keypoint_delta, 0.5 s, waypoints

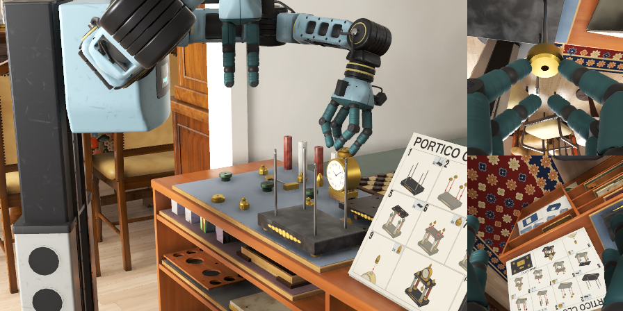R 8 179 1231, 0 100 0, 1 0 100, 112, tips 19 -66 131, 19 66 131, -19 66 131, -19 -66 131. L 207 372 1522, -28 94 -21, 60 0 -80, 22, tips 19 19 131, 19 -19 131, -19 -11 129, -19 10 129. Base. Camera 603, -1 25 97, 100 2 0

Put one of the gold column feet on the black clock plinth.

R500500500i500500500m500500500 L501511501492500512511500487t500489496i500517494m500507497r500493497 B500500500
